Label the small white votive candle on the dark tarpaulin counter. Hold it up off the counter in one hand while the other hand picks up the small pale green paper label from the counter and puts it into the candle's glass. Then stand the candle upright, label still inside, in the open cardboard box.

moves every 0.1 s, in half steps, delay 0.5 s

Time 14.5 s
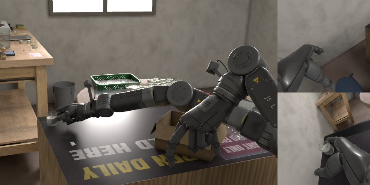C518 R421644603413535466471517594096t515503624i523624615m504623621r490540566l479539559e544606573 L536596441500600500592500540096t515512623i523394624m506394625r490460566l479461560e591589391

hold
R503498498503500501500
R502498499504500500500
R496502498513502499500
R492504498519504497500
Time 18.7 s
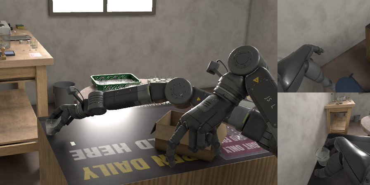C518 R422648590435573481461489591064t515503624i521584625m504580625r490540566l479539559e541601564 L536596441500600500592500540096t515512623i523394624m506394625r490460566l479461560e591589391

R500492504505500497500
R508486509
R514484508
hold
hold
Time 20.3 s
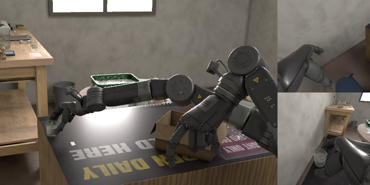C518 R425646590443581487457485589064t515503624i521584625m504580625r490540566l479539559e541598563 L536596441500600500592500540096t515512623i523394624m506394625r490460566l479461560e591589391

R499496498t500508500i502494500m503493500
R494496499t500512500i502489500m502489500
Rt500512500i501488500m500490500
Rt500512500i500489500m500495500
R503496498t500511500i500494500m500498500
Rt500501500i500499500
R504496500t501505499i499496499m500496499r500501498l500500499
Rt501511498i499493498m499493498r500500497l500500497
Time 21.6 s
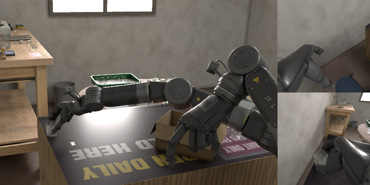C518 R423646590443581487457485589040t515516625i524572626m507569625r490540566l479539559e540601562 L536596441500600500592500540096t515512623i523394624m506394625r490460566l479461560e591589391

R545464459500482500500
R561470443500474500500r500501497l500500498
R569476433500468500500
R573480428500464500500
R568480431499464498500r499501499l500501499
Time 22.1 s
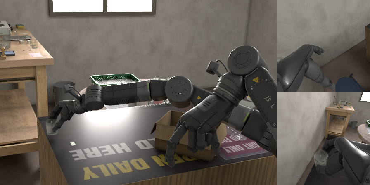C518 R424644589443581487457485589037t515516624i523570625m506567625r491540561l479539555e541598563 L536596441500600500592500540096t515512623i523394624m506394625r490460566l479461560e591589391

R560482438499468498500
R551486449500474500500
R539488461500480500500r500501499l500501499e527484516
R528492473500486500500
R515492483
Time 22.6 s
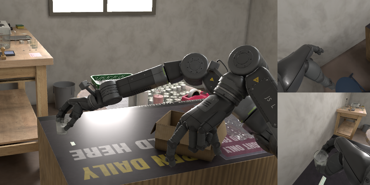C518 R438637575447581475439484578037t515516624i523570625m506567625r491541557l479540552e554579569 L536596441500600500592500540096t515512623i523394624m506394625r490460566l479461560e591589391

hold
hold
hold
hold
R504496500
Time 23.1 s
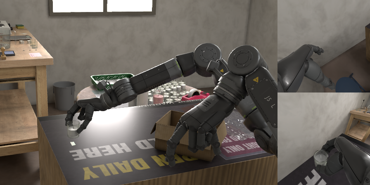C518 R448635564453581464424485564037t515516624i523570625m506567625r490542556l478541551e563573575 L536596441500600500592500540096t515512623i523394624m506394625r490460566l479461560e591589391

R504494500 L504494500
R504482500e503512524 L507484500e505486504
R506466501498500501500e509512540 L508468502499500503500e509472506
R507448503e509504544 L508450502e510462512
R508440502e506490532 L508442502e508460516
R506434498e504482521 L504438500e507456519
R502446496501500502500e500476512 L501450497e508462516
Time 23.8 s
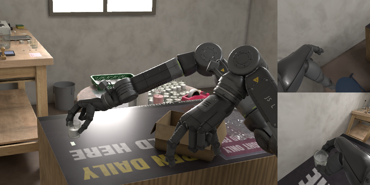C518 R449634563454581464424485563037t515516624i523570625m506567625r490542556l478541551e564573575 L536596441500600500592500540096t515512623i523394624m506394625r490460566l479461560e591589391

R501452497e499472506 L500454496e507464515
R501456497e498468501 L501458497e507466512
R503458501e498468501 L503458498e506466513
R504456500e498468501 L504458500e506466513
R503452498e498466501 L502454499e504464514
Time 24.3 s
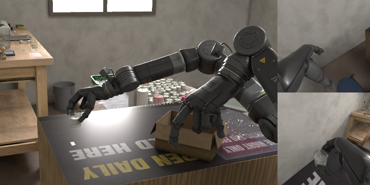C518 R450622563453580463424485563037t515516624i523570625m506567625r490542556l478541551e567572584 L537584442499600499592501540096t515512623i523394624m506394625r490460566l479461560e593580394

R503454498500500500500e496464498 L502456499e504464514
R502458499e496464498 L501458497e504464514
R501454497e498462497 L501454497e504462514
R501456497e496466498 L501458497500500500500e503464512
R503466498502500499500e495468496 L501468497e503468508
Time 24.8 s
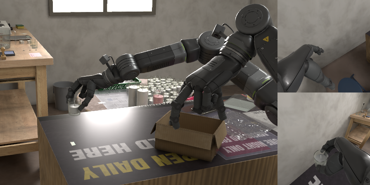C518 R449612563453580463424484563037t515516624i523570625m506567625r490542556l478541551e567564585 L537574441499600500592501540096t515512623i523394624m506394625r490460566l479461560e595571397

R502482499e494480499 L501482497e502480503
Re496496500 L501496497502500499500
hold
hold
hold
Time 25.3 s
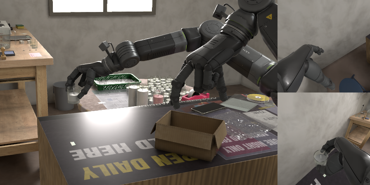C518 R449602563453580463424484563037t515516624i523570625m506567625r490542556l478541551e567555584 L536563441500600500592501540096t515512623i523394624m506394625r490460566l479461560e597562399

hold
hold
Re498486489
R503496498e496474479
Re495466470
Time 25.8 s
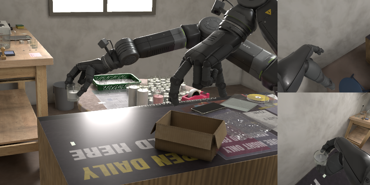C518 R449600563454581464424485563037t515516624i523570625m506567625r490542556l478541551e566552584 L535562441500600500592500540096t515512623i523394624m506394625r490460566l479461560e597560399

Re494468468
Re496468467
Re496476474
hold
hold
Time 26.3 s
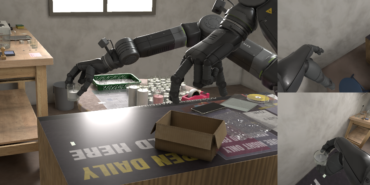C518 R449600563454581464424484563037t515516624i523570625m506567625r490542556l478541551e566550583 L536562441500600500592500540096t515512623i523394624m506394625r490460566l479461560e597560400

hold
R522498498500494500500 L503504508507502500500t500497501i500506501m500503500e502500496
R544498495500486500500 L501510516514506500500t500491501i500512501m500509500e505500490
R575500495499476503500 L500518526522508500500t500488501i501513501m500512500e506508484
R597500493499468503500 L498522534529510501500t500489500i501505500m500512500
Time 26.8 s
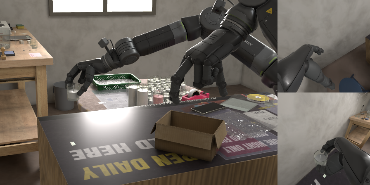C518 R449600563454581464424484563037t515516624i523570625m506567625r490542556l478541551e565543576 L536562441500600500592500540096t515512623i523394624m506394625r490460566l479461560e597560400

R612506490499462503500e585520593 L495530541533510500500t500496500i500503500m500505500e503524482
R615506487499458503500e589534593 L493532542536512501500t500497500e505522478
R611506484499460503500e585542581 L494532539536510501500m500501500e507524477
R605506483499460503500e581550572 L493532538536510501500e502532480
R600508479501462502500e575554562 L494528535533510500500e499534484
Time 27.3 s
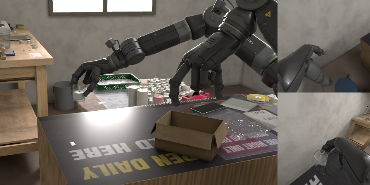C518 R456600563456581460419484556037t515516624i523570625m506567625r490542556l478541551e571542582 L535564444500600508593497537084t515504624i523406626m506402625r490460566l479461560e598560398

R595510478501464502500e568556552 L494526535532510501500
R594510473499464503500e564558545 L495528536532510501500
R597512467498462504500 L494530539533510500500
R599514458498460504500 L493532542536512501500
R596516453498458504500 L493536545538512500500
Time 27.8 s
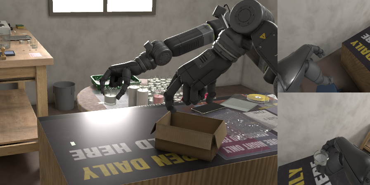C518 R483602560469579448406481528037t515516624i523570625m506567625r490542556l478541551e593548602 L533572456503593536596487526074t515498624i523409626m506409625r490460566l479461560e599567393

R589512453498456504500 L491538546538512500500
R573506454498456501500t500516498m500492497r500501500 L491536546538512500500
R556500457500456500500 L491538546539512501500
R536492460503456498500 L490538544539512501500
R523486462505456497500 L491538546539512501500
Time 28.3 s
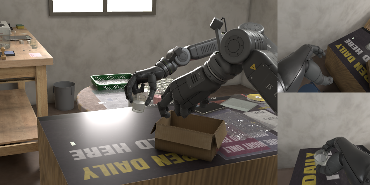C518 R506605553483578440402478499037t515516624i523570625m506567625r490542556l478541551e609560612 L532579467507580560597482513073t515497624i523409626m506409625r490460566l479461560e598580391

R512484464505458497500 L489536547538512500500
R511484465505460497500 L489538547538512500500
R512482464505458497500 L491540549538512500500
R512482464505458497500 L493538549539512501500
R511484465505460497500 L493538549539512501500e508556550
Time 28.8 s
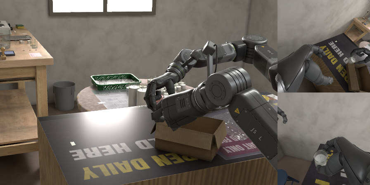C518 R523607542504578437410476464037t514516625i523570625m506567625r490543556l478541551e612571615 L530588479515557581598480496073t515497624i523409626m506409625r490460566l479461560e598599395

R510486467503464498500 L491538549538512500500e506544546
R511486472503470498500 L491540549538512500500e504538552
R509488477503476498500t502516497 L492540550538510500500e503538564
R506492484502484499500 L493538552538510500500e502532574
R505494490500490500500 L493536552536510501500e498522579
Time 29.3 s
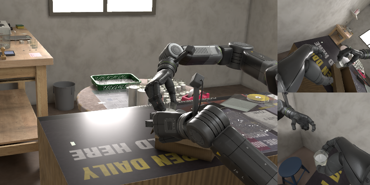C518 R527603533528580447427481434037t514516625i523570625m506567625r490543556l478541551e598577612 L527596492525528593596484479073t515497624i523409626m506409625r490460566l479461560e599617406

R506496494500494500500 L498530556534510502500e497512578
L505520556529508501500e496502569
L514506560517506501500e496496545
L523494559507502500500e494494520
R503496498 L525488551e495492503
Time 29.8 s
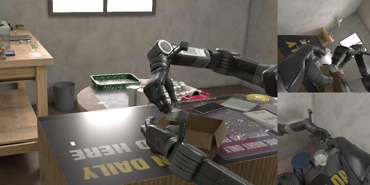C518 R529601528541581457445484418037t514516624i523570625m506567625r490543556l478541551e586582608 L525605505534498594594492466073t515497624i523409626m506409625r490460566l479461560e601627420

L521488541e496490500
L514492526e494492502
L511494517e494494502
L507496507
Rt503516498
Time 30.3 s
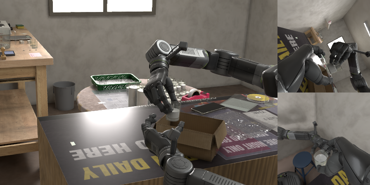C518 R529601527542581458447485417037t514516624i523570625m506567625r490543556l478541551e585582607 L527609519540480589591500459073t515497624i523409626m506409625r490460566l479461560e600628433

hold
hold
hold
hold
R501498497 L503496498
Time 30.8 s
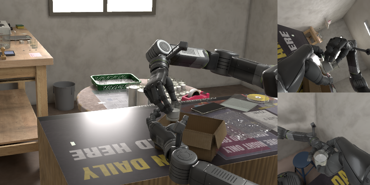C518 R529601527542581458447485417037t514516624i523570625m506567625r490543556l478541551e585582607 L530607526540479589591500459073t515497624i523409626m506409625r490460566l479461560e599626432

R499500498
hold
L503496498
hold
hold
Rt500516497 Lt500497500i500502500m500503500
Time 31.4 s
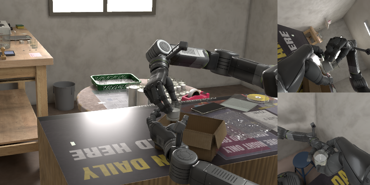C518 R529601527542581458447484417037t516516625i523570625m506566625r490543556l478541551e585582607 L530607526540480589591500459073t515497624i523409626m506409625r490460566l479461560e599627432

Lt500491500i500508500m500508500
Lt500488500i500511500m500512500
Lt500488500i500511500m500512500
Lt500489500i500512500m500512500
Lt500490500i500512500m500512500
Lt500491500i500506500m500505500
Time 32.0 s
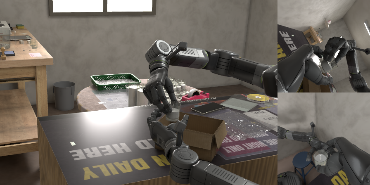C518 R529601527542581458447484417037t515516624i523570625m506566625r490543556l478541551e585582607 L530607526540480589591500459070t515496624i523410626m506411625r490460566l479461560e599627432

Lt500500499i500502499m500501499
Lt500495499i500504499m500502499r500500498l500500498
Lt501489498i499507499m500506498r500500497l501500497
Lt501487498i499508499m500507498r500500497
Lt501485497i499509498m500508498r500500497l501499497
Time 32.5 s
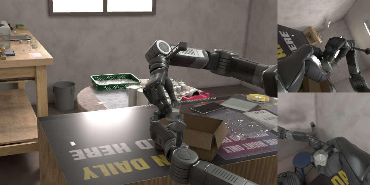C518 R529601527542581458447484417037t515516624i523570625m506566625r490543556l478541551e585582607 L530607526540480589591500459038t515481625i524427626m506428626r490460566l479461560e599627432

Li499509498m500508498r500500497
Lr500500497l500500498
Lr500500497l500500498
hold
Rt501508499i500496499m500496498 Lr500499497l500499498
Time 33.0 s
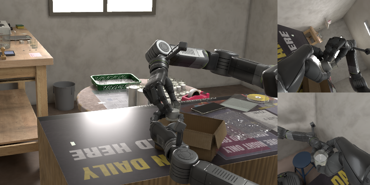C518 R529601527542581458447484417037t515516624i523570625m506566625r490543556l478541551e585582607 L530607526540480589591500459037t515480624i524427626m506428625r490460563l479461557e599627432

Rt500499500i500499500m500499500
Ri500501500m500501500
Rt500499500i500502500m500502500 Lr499499499l500499498
Rt500499500i500503500m500503500
Rt500498500i500503500m500503500
Rt500493500i500509500m500512500r500499502l500499503 Lr500498499
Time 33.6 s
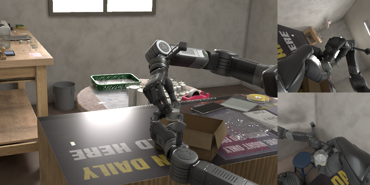C518 R529601527542581458447484417038t515515624i524570625m506567625r490543556l478541551e585582607 L530607526540480589591500459036t516480624i523428625m506429625r491460558l479460553e599627432

Rt500489500i500514500m500517500r500498506
Rt500492500i500512500m500515500r500499505l500498506
Rt500498500r500499503l500499504
Rr500500502l500500502
Rt500502500r500500502l501500502
R500492500
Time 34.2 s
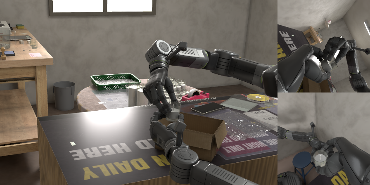C518 R529601527542581458447484417048t515511624i524576625m506573625r490543557l478541551e585582607 L530607526540480589591500459036t515480624i523428625m506429625r490458556l478458551e599627432

R496484505r500500502
R487470513r500500502l500500502
R480456520
R476444525r500499501
R474442526r500499501
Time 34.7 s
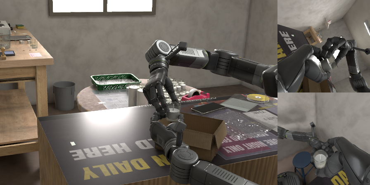C518 R529601527542581458447484417067t515505624i524587625m506588625r490541563l479539557e585582607 L530607526540480589591500459036t515480624i523428625m506429625r490457556l478458551e599627432

R477448524
R483458518
R490470511
hold
hold
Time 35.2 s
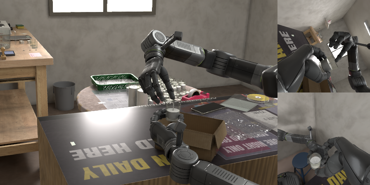C518 R524592532542581458447484417067t515506624i524587625m506588625r490541565l479539560e581583605 L530607526540480589591500459036t515480624i523428625m506429625r490457556l478458551e599627432

R502498499
hold
hold
hold
Rt500498500i499503500m499495499
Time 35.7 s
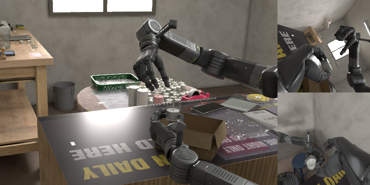C518 R521585535542581458447484417067t515506624i524587625m506588625r490540566l479539560e577583602 L530607526540480589591500459036t515480624i523428625m506429625r490457556l478458551e599627432

Rt500493500i496509500m499478490
Rt500487500i494514500m499463472
Rt500485498i493514498m500465460
Rm502480463
hold
Rt500498500
Rm500500497
Rm500500498
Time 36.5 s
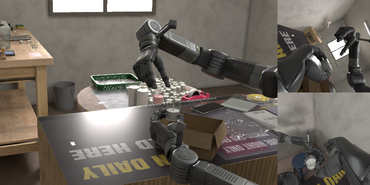C518 R520585536542581458447484417067t515498625i520598626m504563613r490540566l479539560e576583602 L530607526540480589591500459036t515480624i523428625m506429625r490457556l478458551e599627432

R497502502504502502500t500511502i499495501
R484512508509506506500i499489501
R465528515515510512500t500512501i500489500
R447542524522514517500t500509497i500494498
R434552530529516520500t500509492i500493490
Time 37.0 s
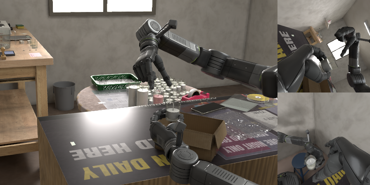C518 R520585536542581458447484417070t515488623i515603625m506543576r490540566l479539560e576583602 L530607526540480589591500459036t515480624i523428625m506429625r490457556l478458551e599627432

R429554531530518521500t500510486i501489483
R428556532530520521500t501510485i501490484
R428558532531520523500t501511489i501491491
R428558532531520523500t501512495i501490498
R428558532531518523500t501510498i501488500
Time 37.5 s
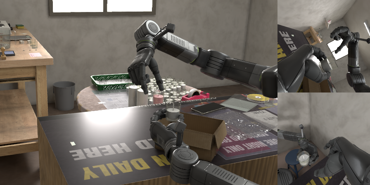C518 R513591539534587464443488419049t515503624i515590625m506543574r490540566l479539560e575583601 L530607526540480589591500459036t515480624i523428625m506429625r490457556l478458551e599627432

R426560533531520523500t501510499i500495500
R426560533531520523500t501506500i501495500
R427560530531520523500t501504500
R427558530531518523500t499494500i500496499
R427562530531518523500t500496500i500499500
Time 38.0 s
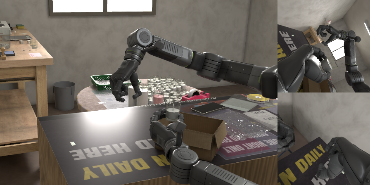C518 R494606548514598484432498427023t516520607i517573608m506543574r490540566l479539560e571585598 L530607526540480589591500459036t515480624i523428625m506429625r490457556l478458551e599627432

R425562531531520523500t500502500
R425562531532520525500t500503499i500498499m500500499r500500499l500500499
R425562531532520525500t500501500i500499500m500501500r499500500l501500500
R429560531529518524500t500500499
R434554527527516521500t500503499i500497499m500500499r500500499l500500499
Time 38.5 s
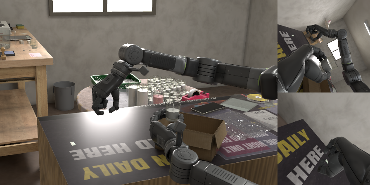C518 R475621557496600509421502439010t517528606i518564608m506543574r490540566l479539560e566588593 L530607526540480589591500459036t515480624i523428625m506429625r490457556l478458551e599627432

R444546524523514518500t501500500i500499500m500500501r500500501l500499500
R454538517520512516500t500501501i500501500m500500501r500500501
R466528514516510514500m500500501r500500501l500500501
R479518508511506510500
R490508504
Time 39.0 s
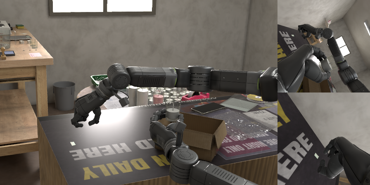C518 R456637567483592536412501453010t517528606i518563608m506544574r490540566l479539560e559593584 L530607526540480589591500459036t515480624i523428625m506429625r490457556l478458551e599627432

R498500501
hold
hold
hold
hold
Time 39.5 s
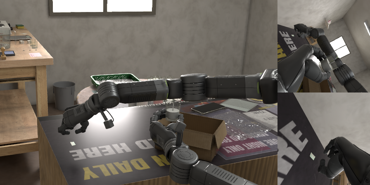C518 R444646572477583551408498462008t517530607i518563608m506544574r490540566l478539560e553598574 L530607526540480589591500459036t515480624i523428625m506429625r490457556l478458551e599627432

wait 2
R504512502
R506528506
R506538506
R504530502
R503520498
R504510500
R504504500
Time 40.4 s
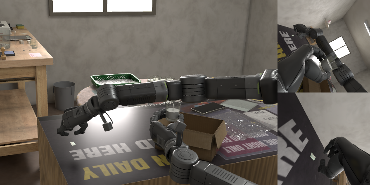C518 R444648573476582552408498462008t517530607i518563608m506544574r490540566l478539560e553599573 L530607526540480589591500459036t515480624i523428625m506429625r490457556l478458551e599627432

hold
hold
hold
hold
R503498498
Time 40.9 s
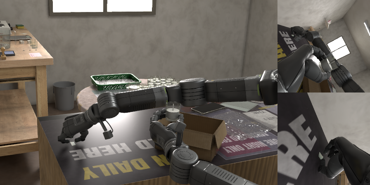C518 R444655573476582552408498462008t517530607i518563608m506544574r490540566l478539560e553602572 L530607526540480589591500459036t515480624i523428625m506429625r490457556l478458551e599627432

hold
R503500498
R503500498
R503502498
hold
Rt501500500
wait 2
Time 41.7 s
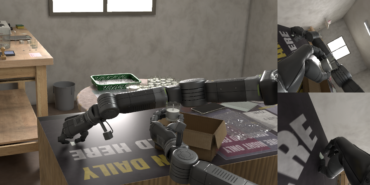C518 R444655573476582552408497462008t517530607i518563608m506544574r490540566l478539560e553602572 L530607526540480589591500459036t515480624i523428625m506429625r490457556l478458551e599627432

Rt501505501i500496501
hold
Ri501495500
Ri501495500
Ri501495500
Rt501497500i500499500
Rt501498499i500499499m500500498r500500498l501500498
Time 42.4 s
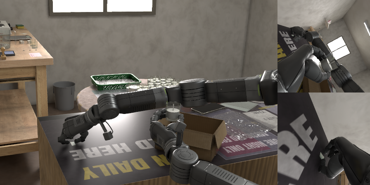C518 R444655573476582552408497462007t517532606i518563607m506544574r490540566l478539560e553602571 L530607526540480589591500459036t515480624i523428625m506429625r490457556l478458551e599627432

R506500501502500499500t500500499i500498499m500500497
R506500501r500500497l500500498
Rm500500498r500501498l500501498
hold
hold
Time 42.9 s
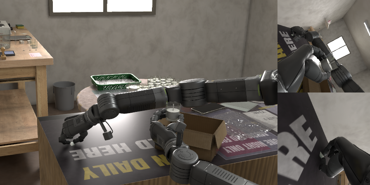C518 R444655573476582552408497462001t517535607i519558608m506544574r490540566l478539560e553602571 L530607526540480589591500459036t515480624i523428625m506429625r490457556l478458551e599627432

R506496501
R504488500
R504472500 Lt502485497i500508499
R506454494
R514438491499500498500
R524430485495496496500
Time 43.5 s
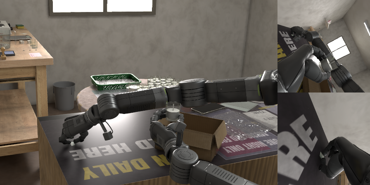C518 R444655573476582552408497462001t517534606i518557607m507544571r490541563l479540557e553602571 L530607526540480589591500459036t515480624i523428625m506429625r490457556l478458551e599627432

R542430476487492487500
R562436470480488480500
R573440466475484476500t500501500i500498500r500500499
R576440466473484477500i500499500
R574444467473484477500t500502500i500499500m500500504r500499503l500499503
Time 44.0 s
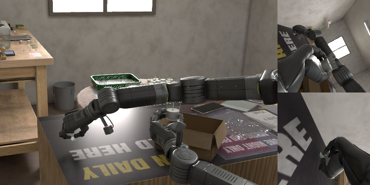C518 R445648573477582552408498462001t517534606i518557608m507544571r490541563l479540557e554599574 L530607526540480589591500459036t516480624i524428626m506429625r490457556l478458551e599627432

R552460477482490483500t500505500i500495500
Rr500500503
hold
R501498497499500498500t500503500i500499500
Rt500504500
